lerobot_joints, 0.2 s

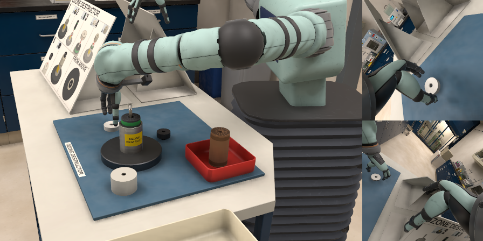R joints 132 41 -87 104 -122 96 -117, 468 31 1114, 0 0 -100, 100 0 0, 81, tips 13 -10 103, 18 89 104, 3 90 105. L joints 89 70 -87 87 -68 54 115, 564 220 904, 0 0 -100, -34 94 0, 59, tips 13 -3 105, 18 -76 105, 3 -75 105. Torso joints 207. Base. Camera 456 1152 1341, -7 -90 -43, -100 6 3
{"right_j1.pos": 132.3, "right_j2.pos": 41.3, "right_j3.pos": -87.2, "right_j4.pos": 104.3, "right_j5.pos": -122.1, "right_j6.pos": 96.2, "right_j7.pos": -116.5, "right_grip.pos": 100, "right_thumb_x.pos": 12.6, "right_thumb_y.pos": -10.3, "right_thumb_z.pos": 103.3, "right_index_x.pos": 17.8, "right_index_y.pos": 89.0, "right_index_z.pos": 104.3, "right_middle_x.pos": 3.4, "right_middle_y.pos": 89.6, "right_middle_z.pos": 105.3, "left_j1.pos": 88.5, "left_j2.pos": 69.7, "left_j3.pos": -87.2, "left_j4.pos": 86.9, "left_j5.pos": -67.8, "left_j6.pos": 53.8, "left_j7.pos": 115.2, "left_grip.pos": 74, "left_thumb_x.pos": 13.0, "left_thumb_y.pos": -3.4, "left_thumb_z.pos": 104.5, "left_index_x.pos": 17.7, "left_index_y.pos": -75.6, "left_index_z.pos": 105.4, "left_middle_x.pos": 3.3, "left_middle_y.pos": -75.2, "left_middle_z.pos": 105.4, "t1.pos": 206.6, "forward.pos": 0.0, "left.pos": 0.0, "turn_left.pos": 0.0}

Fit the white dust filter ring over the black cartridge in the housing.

{"right_j1.pos": 132.4, "right_j2.pos": 41.3, "right_j3.pos": -87.2, "right_j4.pos": 104.4, "right_j5.pos": -122.1, "right_j6.pos": 96.2, "right_j7.pos": -116.5, "right_grip.pos": 100, "right_thumb_x.pos": 12.6, "right_thumb_y.pos": -10.3, "right_thumb_z.pos": 103.3, "right_index_x.pos": 17.8, "right_index_y.pos": 89.0, "right_index_z.pos": 104.3, "right_middle_x.pos": 3.4, "right_middle_y.pos": 89.6, "right_middle_z.pos": 105.3, "left_j1.pos": 87.5, "left_j2.pos": 69.0, "left_j3.pos": -87.2, "left_j4.pos": 86.6, "left_j5.pos": -67.9, "left_j6.pos": 52.6, "left_j7.pos": 115.2, "left_grip.pos": 63, "left_thumb_x.pos": 13.0, "left_thumb_y.pos": -8.2, "left_thumb_z.pos": 104.5, "left_index_x.pos": 17.7, "left_index_y.pos": -70.7, "left_index_z.pos": 105.4, "left_middle_x.pos": 3.3, "left_middle_y.pos": -70.1, "left_middle_z.pos": 105.4, "t1.pos": 206.6, "forward.pos": 0.2, "left.pos": 0.0, "turn_left.pos": 0.0}
